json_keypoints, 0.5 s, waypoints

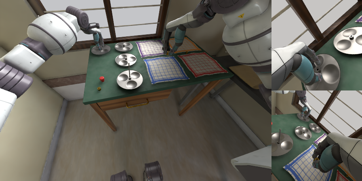R 623 -283 978, 0 0 -100, 96 26 0, 6, tips 21 45 153, 33 70 155, 9 73 155. L 1029 95 840, 0 0 -100, -96 26 0, 27, tips 21 -34 153, 34 -82 155, 9 -82 154. Base. Head -14 54. Camera 247 -17 1228, 57 -14 -81, -24 -97 0
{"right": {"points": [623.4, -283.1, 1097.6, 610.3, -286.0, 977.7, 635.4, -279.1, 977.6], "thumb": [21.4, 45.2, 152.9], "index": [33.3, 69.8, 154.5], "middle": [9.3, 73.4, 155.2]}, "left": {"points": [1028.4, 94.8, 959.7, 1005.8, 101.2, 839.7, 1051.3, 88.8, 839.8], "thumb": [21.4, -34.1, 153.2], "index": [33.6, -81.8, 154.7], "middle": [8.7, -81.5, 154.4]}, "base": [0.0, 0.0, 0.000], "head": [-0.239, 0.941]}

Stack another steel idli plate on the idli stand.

{"right": {"points": [623.1, -283.0, 1098.0, 612.9, -285.1, 978.0, 632.2, -279.8, 978.0], "thumb": [22.6, 61.1, 147.3], "index": [31.6, 62.1, 151.7], "middle": [8.1, 64.4, 151.7]}, "left": {"points": [1028.3, 94.7, 955.7, 1005.7, 101.0, 835.7, 1051.3, 88.5, 835.8], "thumb": [21.4, -33.9, 153.2], "index": [33.6, -81.1, 154.7]}}
